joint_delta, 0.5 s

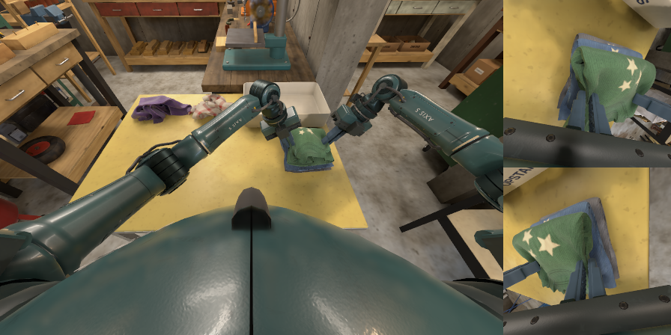R joints 58 49 -57 78 -86 83 20, 520 -261 898, -1 46 -89, 2 -89 -46, 6. L joints 56 -4 -53 67 -125 81 59, 513 -130 898, 5 -47 -88, 9 -88 47, 7. Torso joints 406. Base. Head 0 54. Camera 102 0 1324, 58 0 -81, 0 -100 0

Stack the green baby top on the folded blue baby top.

R500499500498500500499497 L500502501501500500500501 B500500500 E500500
